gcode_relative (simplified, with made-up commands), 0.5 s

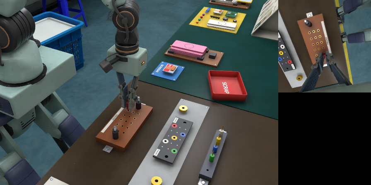R 333 116 55, 0 -1 -100, -100 -3 0, 10. Camera 684 -484 613, -37 71 -60, 88 47 0

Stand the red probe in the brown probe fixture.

G91 G1 X0.1 Y-0.3 Z-11.0 A0.0 B0.0 C0.0 S0.0
